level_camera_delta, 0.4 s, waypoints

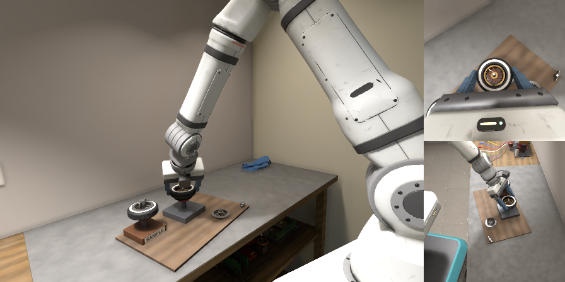R -101 273 678, -13 80 58, 98 0 22, 78. Camera 362, -1 18 98, 100 4 0

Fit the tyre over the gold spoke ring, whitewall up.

R500511500500500500490
